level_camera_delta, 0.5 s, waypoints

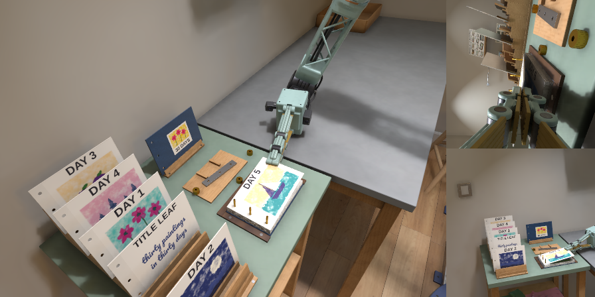R 102 527 544, -39 14 -91, 8 99 12, 1. Base. Camera 574, -5 66 75, 100 7 0

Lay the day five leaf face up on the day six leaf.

R500500500500500500514 B500500500
